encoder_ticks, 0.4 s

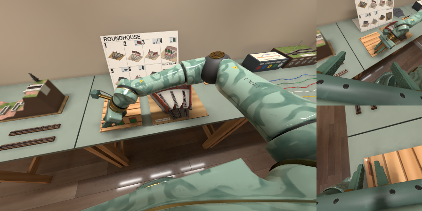R joints 92 9 -103 94 -107 42 -10, 427 151 57, 3 64 -77, 100 -6 -1, 26. L joints 69 123 -44 132 -53 62 -54, 337 348 323, 54 -54 -64, -71 -70 -1, 110. Torso joints 327. Base. Camera 143 -19 476, 59 -16 -79, -25 -97 0
3092,2145,871,3118,828,2528,1930,26,2835,3444,1547,3546,1442,2748,1429,110,327,0,0,2048

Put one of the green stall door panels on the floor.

3093,2146,872,3118,829,2528,1929,4,2835,3444,1547,3546,1442,2748,1429,110,327,0,0,2048
